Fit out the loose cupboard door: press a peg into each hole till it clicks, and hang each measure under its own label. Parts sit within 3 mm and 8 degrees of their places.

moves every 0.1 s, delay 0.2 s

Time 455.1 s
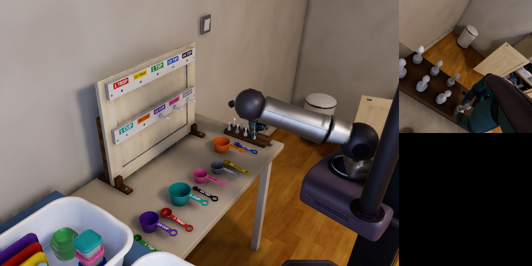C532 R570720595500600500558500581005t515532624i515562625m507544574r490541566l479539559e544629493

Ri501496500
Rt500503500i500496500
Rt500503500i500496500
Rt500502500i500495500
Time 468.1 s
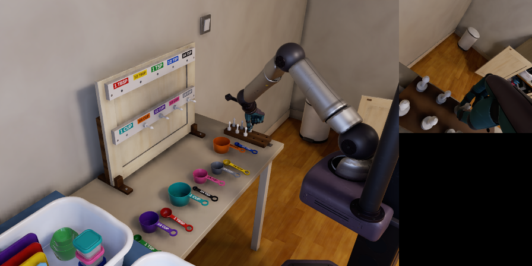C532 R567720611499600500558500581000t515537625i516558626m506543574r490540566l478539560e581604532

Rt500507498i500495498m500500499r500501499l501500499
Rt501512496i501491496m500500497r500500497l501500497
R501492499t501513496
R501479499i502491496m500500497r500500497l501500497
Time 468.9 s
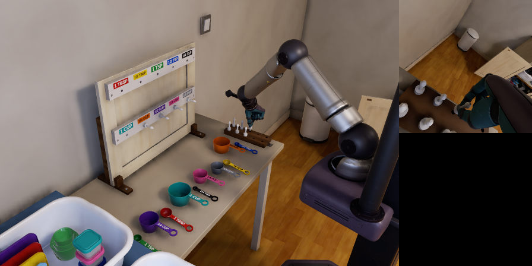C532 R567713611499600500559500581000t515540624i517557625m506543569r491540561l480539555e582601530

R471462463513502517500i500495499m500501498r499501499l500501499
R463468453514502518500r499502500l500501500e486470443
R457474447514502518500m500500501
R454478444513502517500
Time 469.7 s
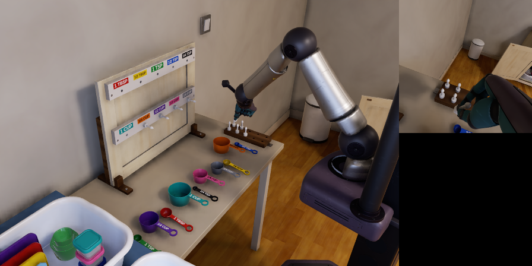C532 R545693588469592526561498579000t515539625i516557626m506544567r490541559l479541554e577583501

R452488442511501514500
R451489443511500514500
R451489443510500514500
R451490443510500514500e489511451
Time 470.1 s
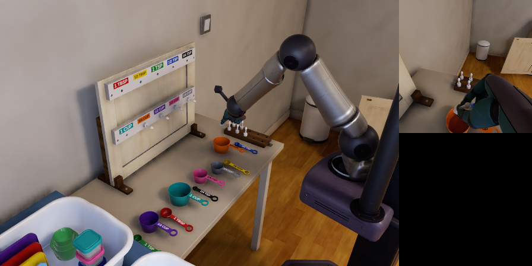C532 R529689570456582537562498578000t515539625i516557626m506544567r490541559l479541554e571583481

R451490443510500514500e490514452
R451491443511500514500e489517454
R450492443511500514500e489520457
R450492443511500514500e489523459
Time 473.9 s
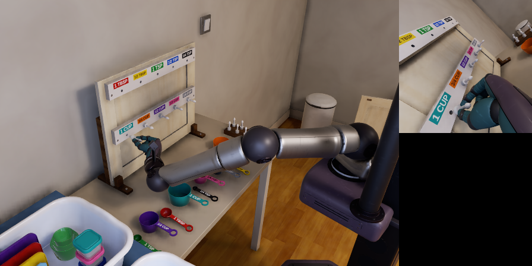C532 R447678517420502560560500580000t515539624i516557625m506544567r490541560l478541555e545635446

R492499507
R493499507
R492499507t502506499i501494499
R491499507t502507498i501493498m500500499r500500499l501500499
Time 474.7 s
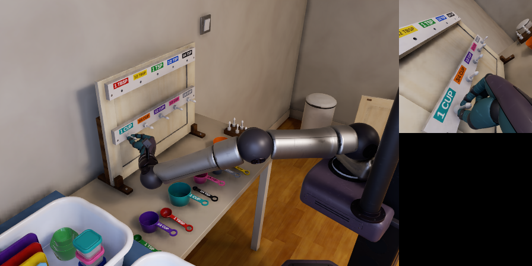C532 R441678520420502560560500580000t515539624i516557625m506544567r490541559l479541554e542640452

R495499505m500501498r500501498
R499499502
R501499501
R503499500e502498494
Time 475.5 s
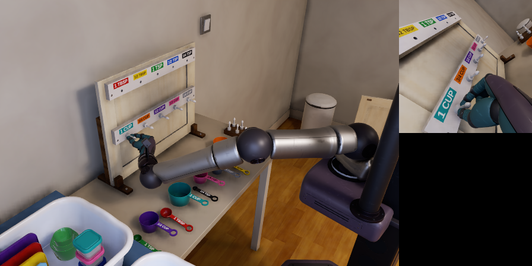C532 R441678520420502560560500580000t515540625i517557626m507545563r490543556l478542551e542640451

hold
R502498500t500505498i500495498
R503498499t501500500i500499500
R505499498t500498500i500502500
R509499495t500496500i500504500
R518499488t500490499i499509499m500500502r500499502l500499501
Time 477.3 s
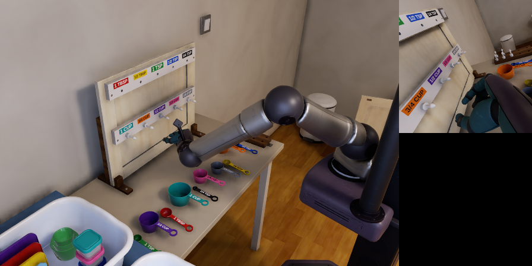C532 R478681526429542556561499579009t515529624i515564625m507543574r490539565l479539559e558603446

R555505549489500486500
R555506549489500486500
R554506550490500486500
R554507550490500486500
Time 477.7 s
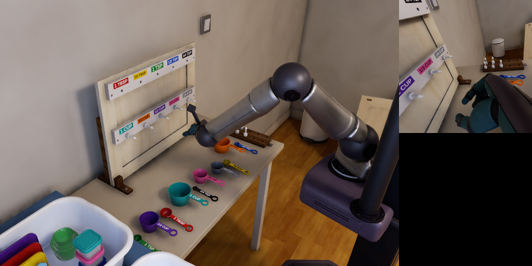C532 R496683541438561549561499579009t515529624i515564625m507543574r490540566l479539559e563592457

R554507550490500486500e513484542
R554508551489500487500e513487543
R553508551489500487500
R552509551489500487500
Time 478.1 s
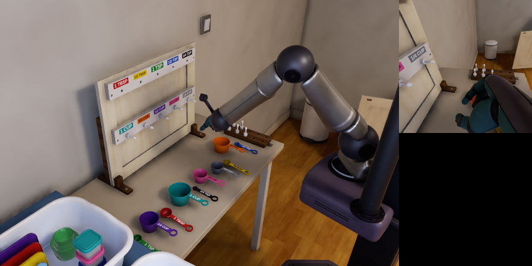C532 R513686557448574542561498579009t515529624i515564625m507543574r490540566l479539559e567586470

R552509551489500486500
R552511551489500485500
R552512551489499485500e517501553
R551514551488499484500e517505554
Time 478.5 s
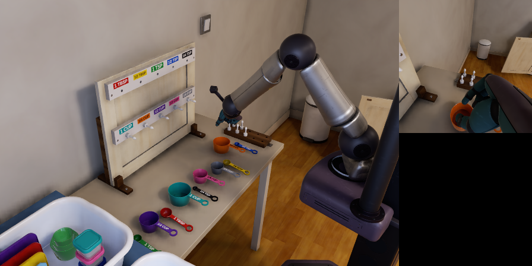C532 R529690572460586532561499579009t515529624i515564625m507543574r490540566l479539559e572583485

R551517550487499483500e517510555
R548520548486499482500e516515556
R544524545485498482500e513521555
R536530537485498482500
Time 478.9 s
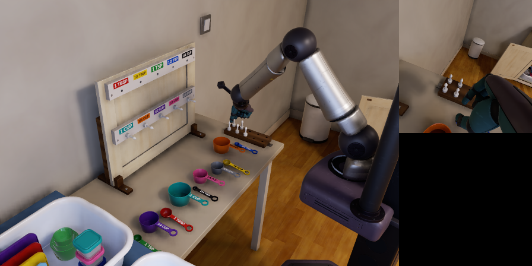C532 R545694588475595521560499580009t515529624i515564625m507543574r490540566l479539559e577584502

R528535529486498483500
R518539518490499488500
R510539509
R505539503
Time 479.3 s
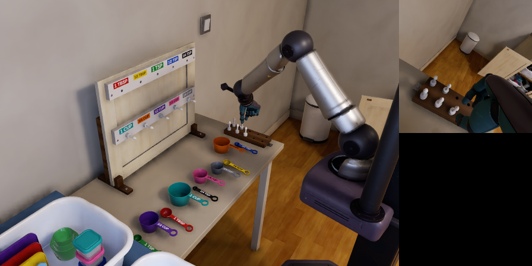C532 R558703600494600505559500581009t515529624i515564625m507543574r490540566l479539559e580591518

R502536500
R501526500
R501515499
hold
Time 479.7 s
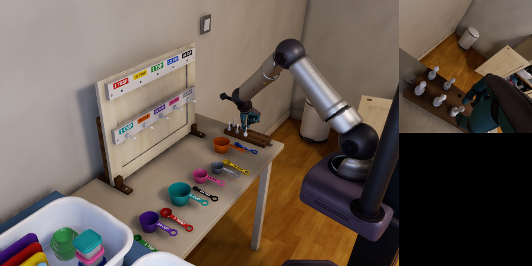C532 R561716602500600500558501581009t515529624i515564625m507543574r490540566l479539559e577600525

hold
hold
hold
hold
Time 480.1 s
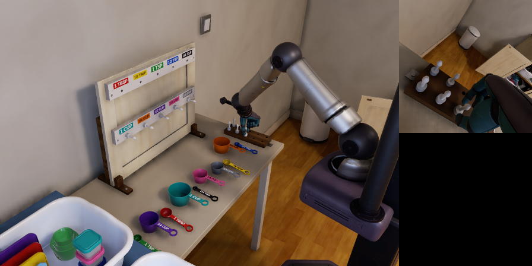C532 R561720602500600500559500581009t515529624i515564625m507543574r490540566l479539559e576602526

hold
R500500500
Re496502498
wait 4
Rt500505500i501495500
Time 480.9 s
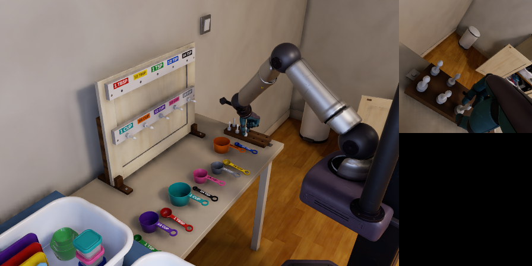C532 R561720602500600500558500581009t515529624i515564625m507543574r490540566l479539559e575602525

hold
Rt500505500i501495500
Rt500505500i500495500
Ri500495500
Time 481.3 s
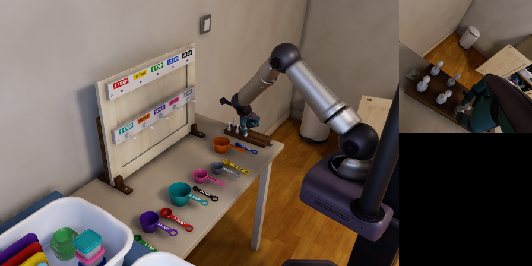C532 R561720602500600500558500581003t515533624i516560626m507543574r490540566l479539559e575602525

Rt500505500i500499500
Rt500502499i500498499
R501500499t500505498i501494498m500500499
Rt501508497i502489497m500500497r500500497l500500498
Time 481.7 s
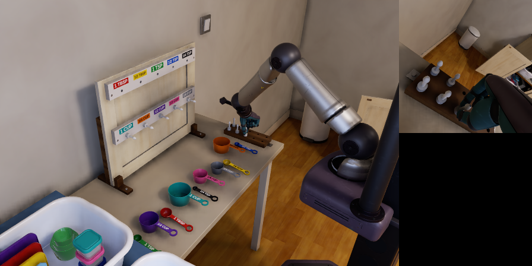C532 R561720602500600500559500581000t515537625i516557626m507543575r490540566l479539559e575602525

Rt501510497i502489497l501500497
R501497500i501491497m500500497r500500497
R501485500t501511497m500500497r500500497l501501497
R501471499m500500497
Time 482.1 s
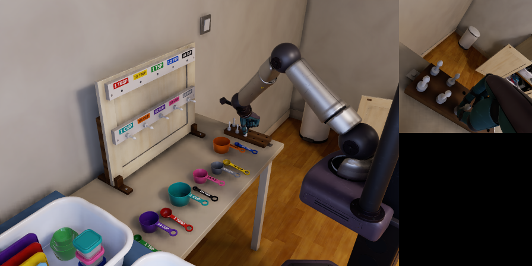C532 R561720602500600500559500581000t515537624i517555626m507544572r490540563l479539557e575602525

R499458497502500502500m500500497r500500497l500500498
R496451493505500505500t501510497i502490497m500500497r500500497l500500498
R488449484509501511500
R480450474512501516500i502490496m500500497r499501498l500501498e508462455
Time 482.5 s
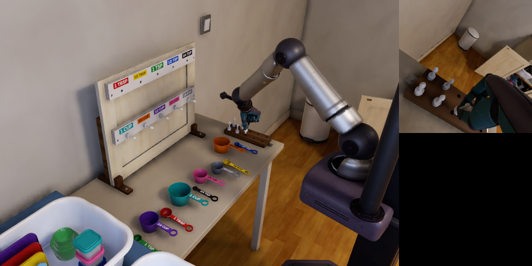C532 R561711602499600501559500581000t515538624i516555626m507544568r491540560l479540554e578598524

R471452464514501518500e503464446
R465454457514501519500t501509497m500500497r500501498e501468441
R460457452514502518500m500501498r500501499l500501499
R459459450513502518500
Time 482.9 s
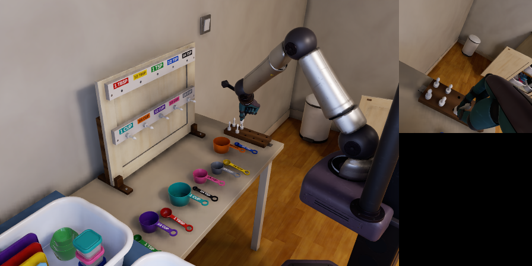C532 R553696594483598514559499581000t515538624i517555625m507544565r490541558l479540552e581586511

R457462449512501517500
R457463449512501516500i501491497r500501499
R456465449511501515500
R455465448511500514500e504491458
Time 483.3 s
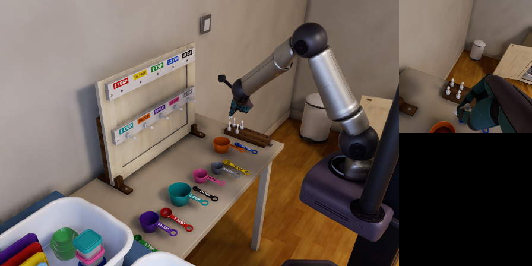C532 R539683580466590528561499579000t515538624i517555625m507545563r490542557l478541551e582578493

R455466448511500514500e504493461
R455466447510500514500e503495464
R455467448510500514500
R455468448510500514500
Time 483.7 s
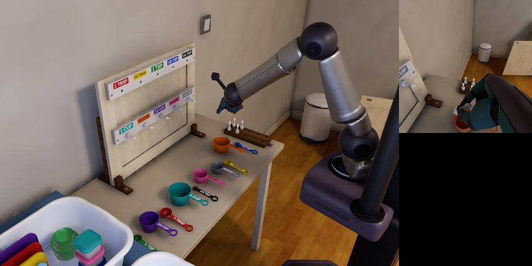C532 R524672564453580538561498579000t515538624i516555626m507545563r490542556l478541551e583574480

R454468448510500514500
R454468448511500514500
R454469448511500514500
R453469448511500514500e489510473
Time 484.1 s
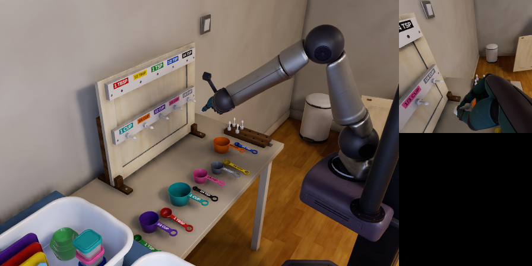C532 R509661548442567546562499579000t515538624i516555626m507545563r490542556l478541551e584574470

R452469448511500514500e486513472
R452469449511500515500e484516471
R451470449512499516500
R451470451512499517500
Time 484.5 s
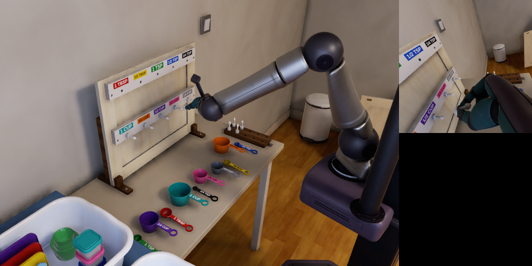C532 R493651532434552554562498578000t515538624i516555626m507545563r490542556l478541551e581576462

R449471453513499518500
R449472456514499520500
R449476463515499521500
R450479472515499521500e466543476
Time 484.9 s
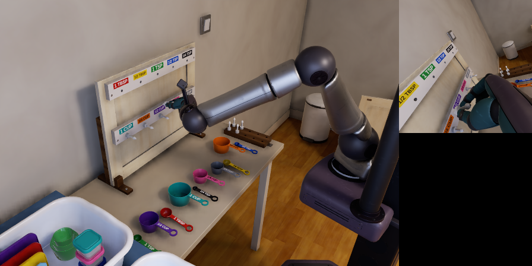C532 R477641517426532559562499578000t515538624i516555626m507545563r490542556l478541551e575582454

R456485487513499518500
R463491499510499513500
R476495504506499508500t502510497r499501500
hold
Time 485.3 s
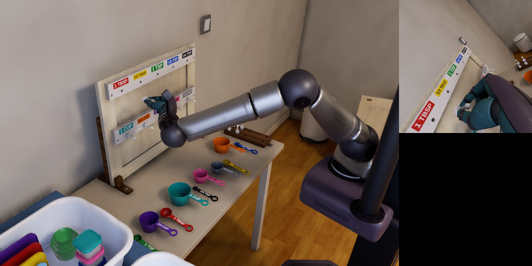C532 R461634509421507562562500579000t515538624i516555626m507545563r490542556l478541551e564594447

R496498502
hold
hold
hold
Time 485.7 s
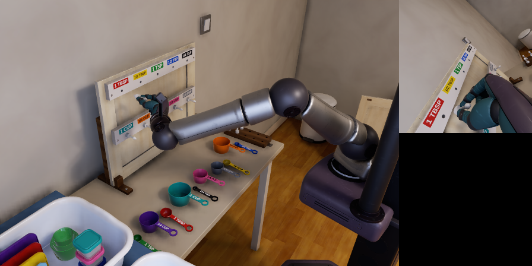C532 R456633510421500561561500579000t516538624i516555626m507545563r489543556l478541551e560600447

hold
hold
R502498500
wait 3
R497499504
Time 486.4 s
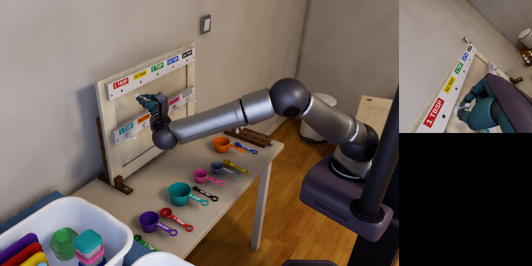C532 R456633511421500561561500579000t516538624i516555626m507545563r489543556l478541551e559600447

R491499508501500501500
R484499513
R480499515
R480499515
R482499514
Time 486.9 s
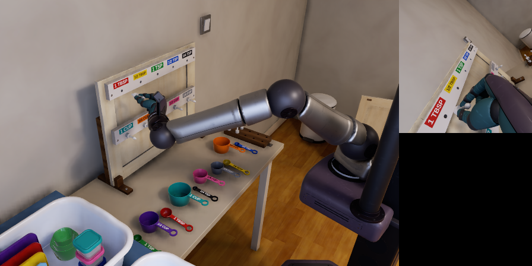C532 R453633513421500561561500579000t516538624i516555626m507545563r489543556l478541551e558602449

R485499512
R488498510
R490499508
R491499507
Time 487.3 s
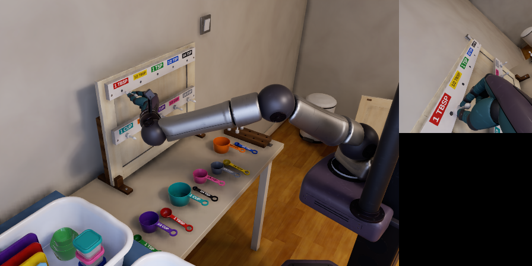C532 R447633517421499561561500579000t516538624i516555626m507545563r489543556l478541551e553607453

R492499507
R493499507
R492499507
R492499507
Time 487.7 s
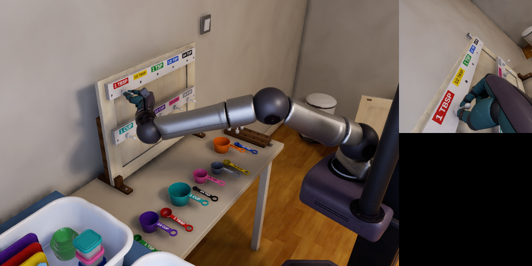C532 R443633519421499561561500579000t516538624i516555626m507545563r489543556l478541551e551611455

R491499508
R490499509
R492499507t501509497i502490496
hold
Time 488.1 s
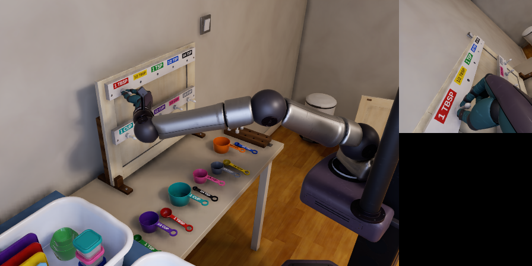C532 R441633521421499561561500579000t515538624i516555626m507545563r489543556l478541551e549613457

R496499505
R500499502
R503499501
R504499500e503497494
